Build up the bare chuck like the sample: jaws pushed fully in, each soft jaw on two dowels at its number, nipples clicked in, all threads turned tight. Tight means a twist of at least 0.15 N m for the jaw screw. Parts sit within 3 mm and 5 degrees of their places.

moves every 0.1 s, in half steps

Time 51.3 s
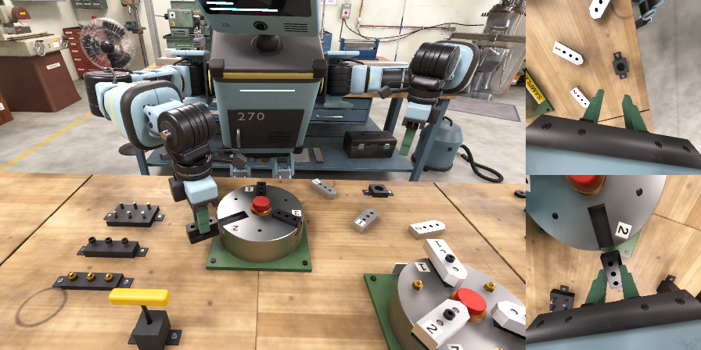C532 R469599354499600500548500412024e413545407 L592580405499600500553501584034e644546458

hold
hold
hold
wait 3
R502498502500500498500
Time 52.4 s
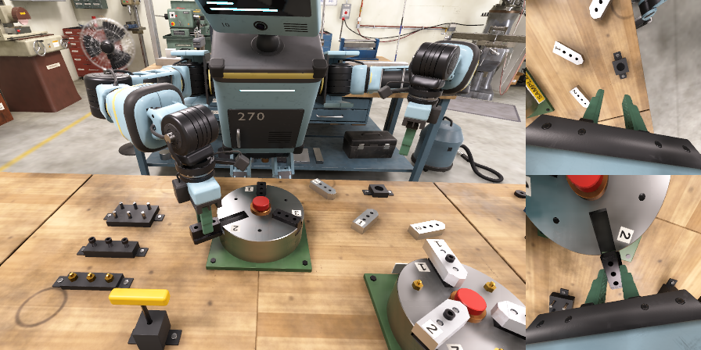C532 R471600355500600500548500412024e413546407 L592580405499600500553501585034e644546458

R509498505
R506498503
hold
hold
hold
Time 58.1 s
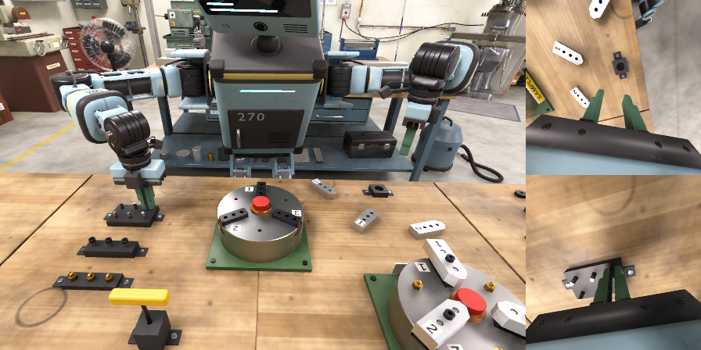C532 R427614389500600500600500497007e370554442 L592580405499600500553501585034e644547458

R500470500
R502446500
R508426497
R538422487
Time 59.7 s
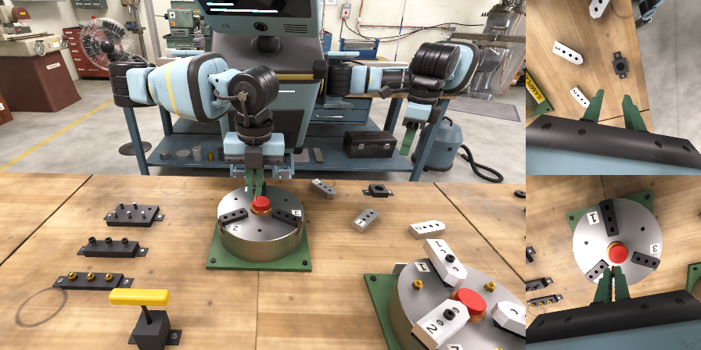C532 R499586366499600500600501497007e429539404 L592580405499600500553500585034e644547458

R606490464e624496493
R591508470e609504499
R570528477500500500500
R539532483
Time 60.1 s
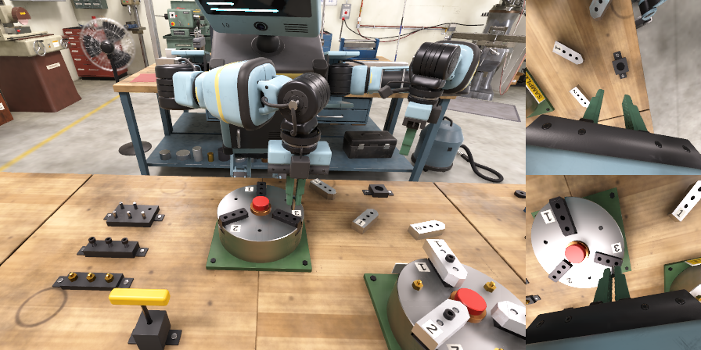C532 R518588360498600501600502497007e454540404 L593580405499600500553501585034e644546458

R511532491
R499516496
hold
hold
hold
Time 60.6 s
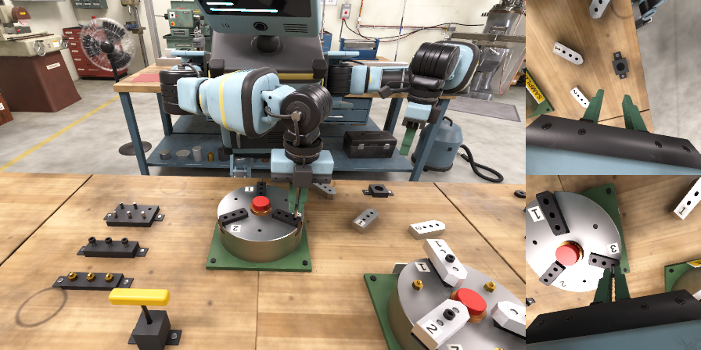C532 R518592359499600500600501497007e456542404 L592580405499600500553501585034e644546458

hold
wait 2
R500504500
R500508500500498500500
R500510500
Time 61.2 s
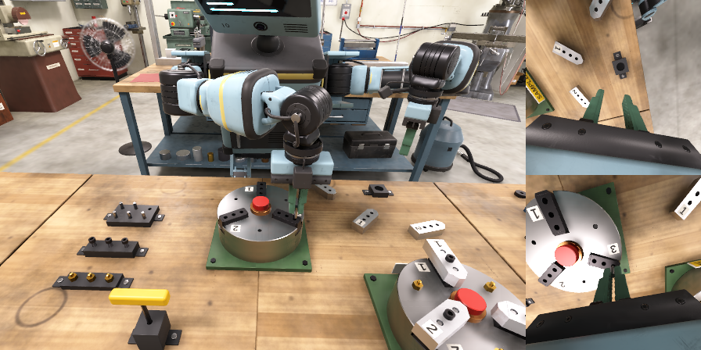C532 R518592359499600500600501498007e455543404 L592580405499600500553501585034e644546458

R500512500
R500516500
R500518500
R500512500
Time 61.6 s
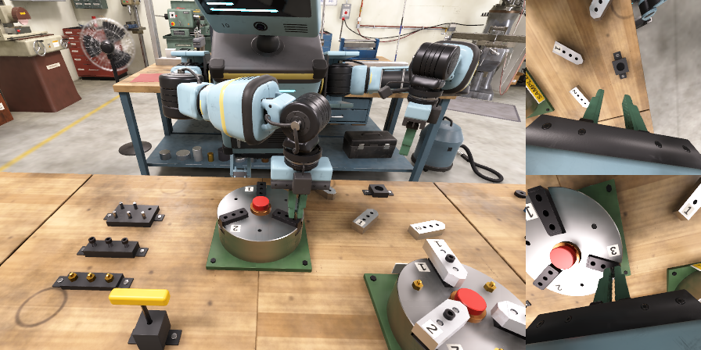C532 R518596359499600500600501498007e455545404 L592580405499600500553501585034e644546458

hold
hold
R500500500500500500510
hold
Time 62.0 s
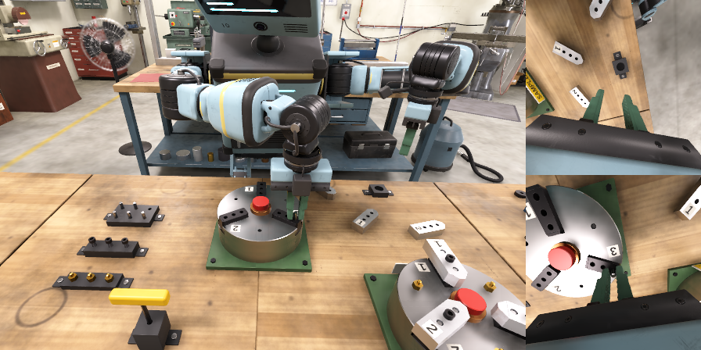C532 R518596359499600500600501498017e455545403 L592580405499600500553501585034e644546458

hold
hold
R500498500
R500488500
R496476501500500500507
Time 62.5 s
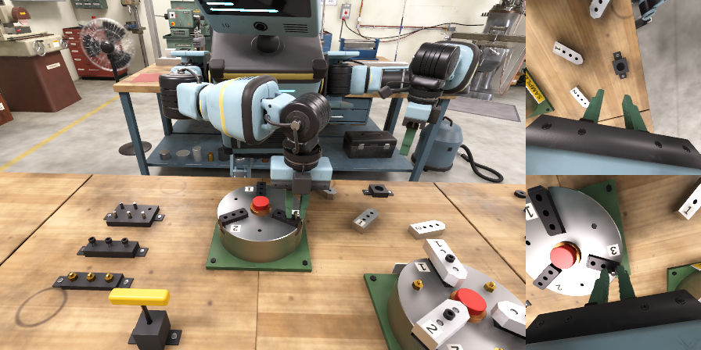C532 R518595359499600500600501498017e455545404 L592580405499600500553501585034e644546458

R475468509
R449468515e436476497
R420484523e402482496
R399504530e380498503
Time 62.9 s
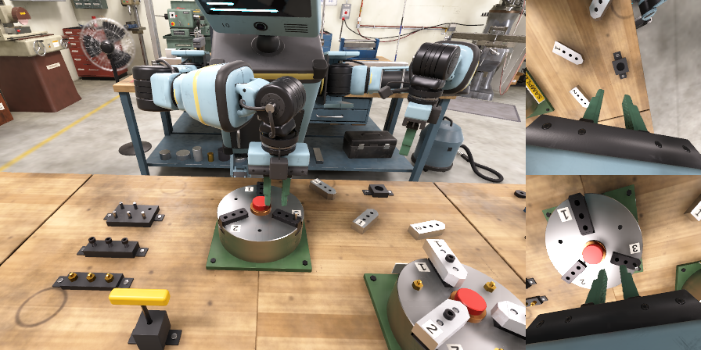C532 R504590364499600500600501498024e442540403 L592580405499600500553501584034e645546458

R388512533e371506512
R388510533e382504520
R388512535
R388514535
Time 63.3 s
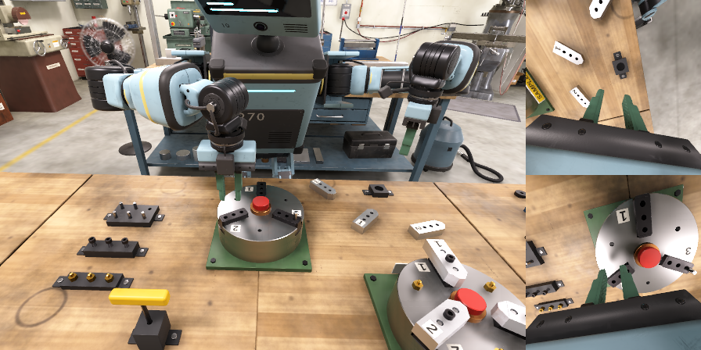C532 R480593371499600500600501498024e415542407 L592580405499600500553501585034e645546458

R388514533
R386512533500500500500e396508554
R386514535e403506561
R388514535
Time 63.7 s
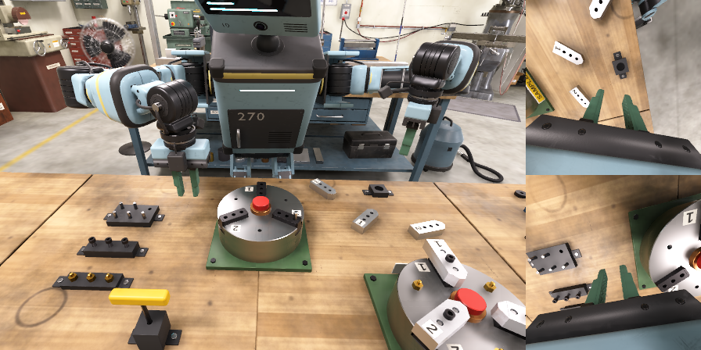C532 R455595378500600499600500498024e392544419 L592580405499600500553501585034e645546458

R388514533
R388514533
R388512533
R392514533
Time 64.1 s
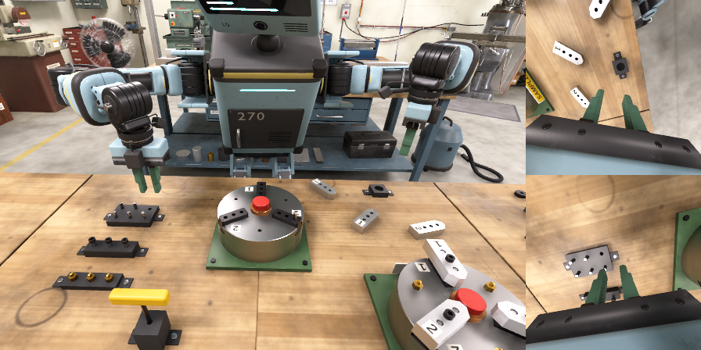C532 R430598386500600500600500498024e375548436 L592580405499600500553501584034e645546459

R411530528
R434544521
R464542511e484508528
R488530502
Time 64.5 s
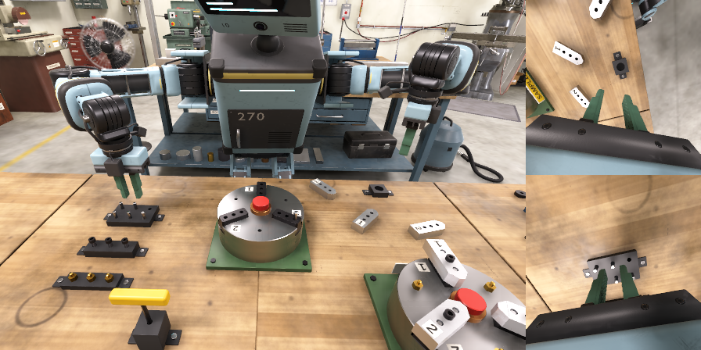C532 R418607390500600500600500498024e367552447 L592580405499600500553501585034e645546458

R498516500
hold
R500500500
hold
hold
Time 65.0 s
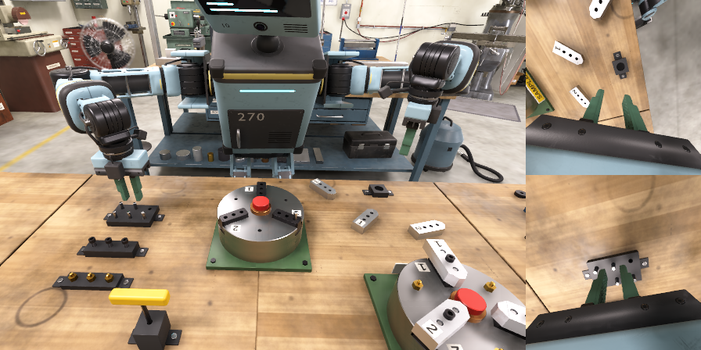C532 R418608390500600500600500498024e367552448 L592580405499600500553501585034e644546458

R500512498
R500524498502502500500
R500530500
R500528500
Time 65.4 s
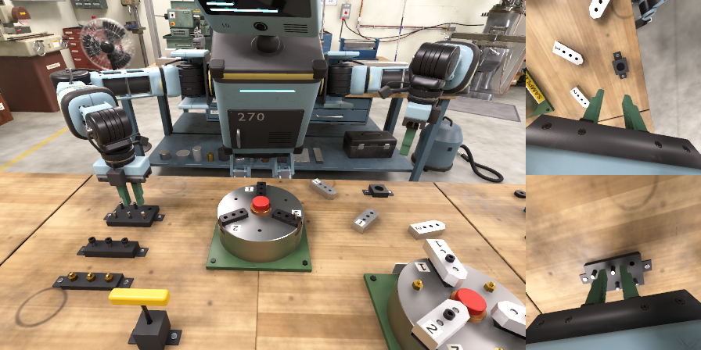C532 R418613389500600501600500497024e367553447 L592580405499600500553501585034e644547458

R500516500
hold
R500500500
R500500500500500500476
hold
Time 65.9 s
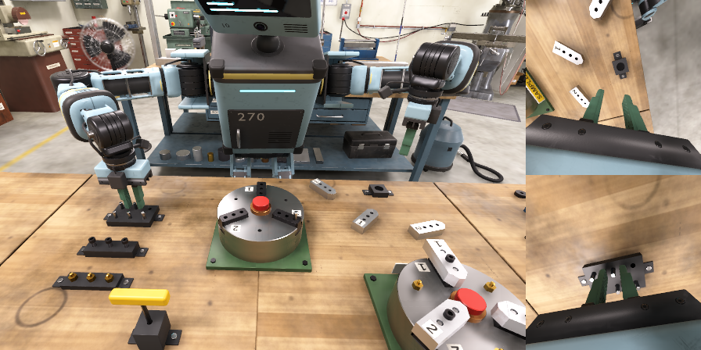C532 R418614389500600501600500497015e367554447 L592580405499600500553501585034e644546458

hold
hold
hold
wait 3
R500486500
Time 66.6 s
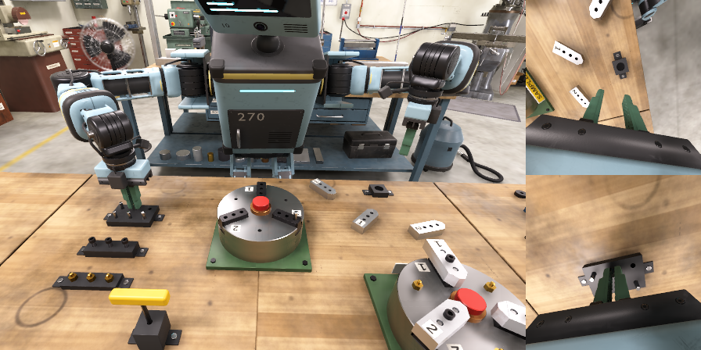C532 R418614389500600501600500497007e367554447 L592580405499600500553501585034e644546458

R502468500
R508440499
R523424493
R563438483e529470452
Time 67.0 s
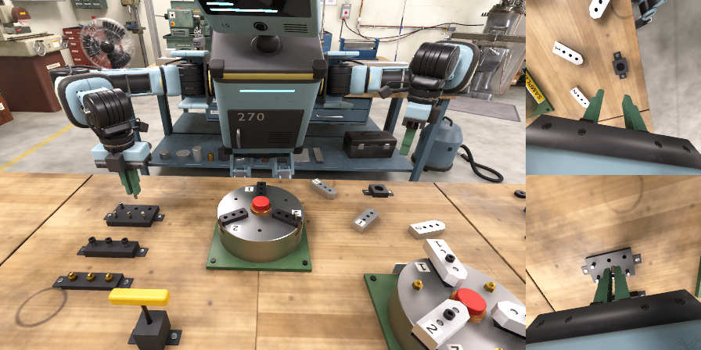C532 R422601388500600501600500497007e368551445 L592580405499600500553501585034e644546458

R603464472e551472422
R620476466e567476410
R622480467
R622476467
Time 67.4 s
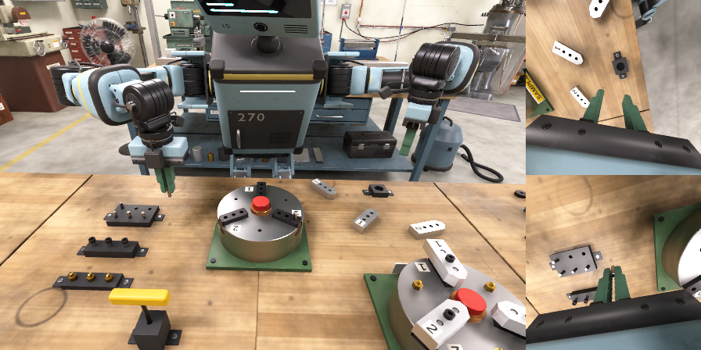C532 R445596382499600501600501497007e383546427 L592580405499600500553500585034e644547458

R620476466
R620478468e594482434
R620478468e601480443
R620478466e606480452
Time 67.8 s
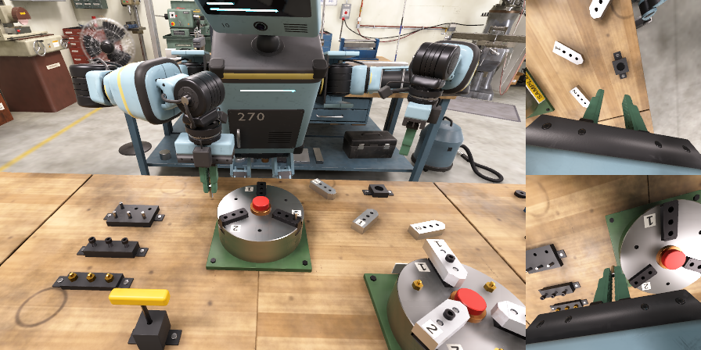C532 R471590375499600501600501497007e404542412 L592580405499600500553501585034e644546458

R620480466e611486459
R620478468498498500500e616488468
R616480468e618484478
R603500472
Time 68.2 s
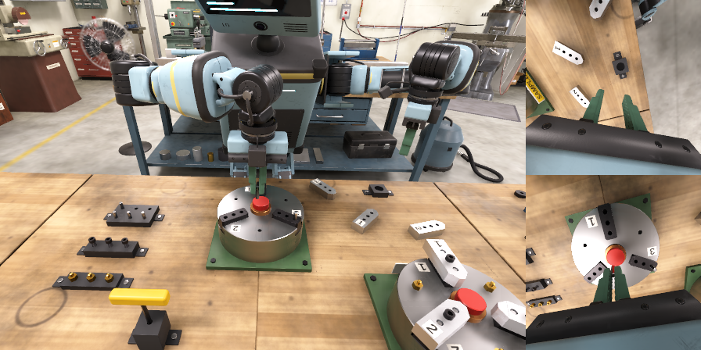C532 R498586368498600501600502498007e431538404 L592580405499600500553501585034e644546458

R584518475
R549528485
R515530492
R500520498
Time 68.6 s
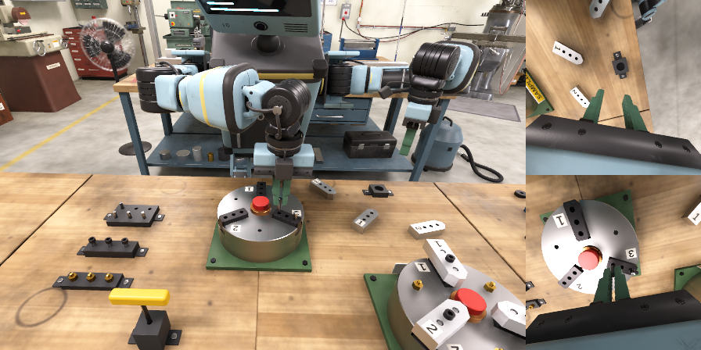C532 R510591364499600500600501498007e444541403 L592580405499600500553501584034e644546458

hold
hold
hold
hold
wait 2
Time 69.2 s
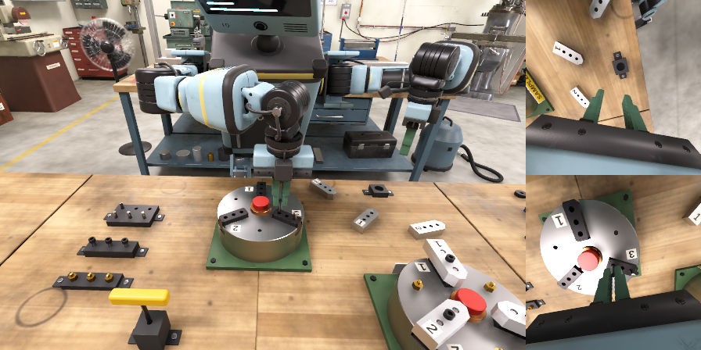C532 R510592364499600500600501498007e443542403 L592580405499600500553501585034e645546458

hold
R500504500
R498508500
R498510500
R500512500
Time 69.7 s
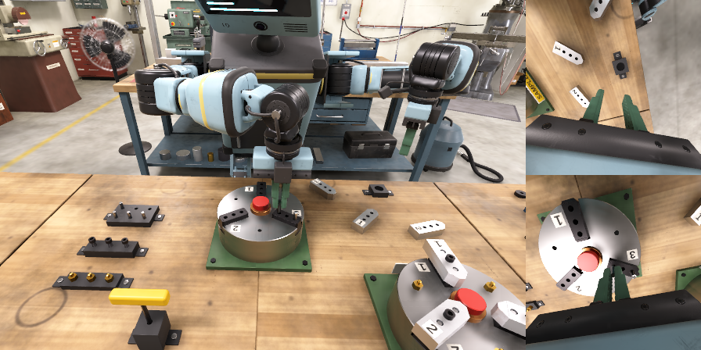C532 R510593364499600500600501498007e443542403 L592580405499600500553501585034e645546458

R500516500
R500520500
R500512500
R500504500
